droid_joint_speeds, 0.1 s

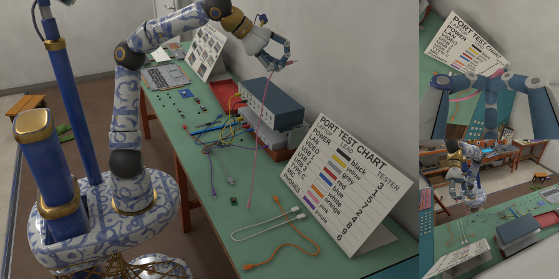R joints -70 29 -118 79 43 67 42, 547 -109 1326, 70 -28 -66, -1 -93 38, 0, tips 0 -7 134, 6 4 131, -7 7 134. Torso joints 473. Base. Camera 26 -916 1722, 27 77 -57, 94 -35 -3

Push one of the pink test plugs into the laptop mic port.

[0.10, 0.06, 0.38, 0.17, 0.08, -0.24, -0.06, 0.89, 0.000, 0.015, -0.015, -0.010, -0.005, -0.020, 0.015, -0.010, -0.025, 0.000, 0.000, 0.000, 0.00]
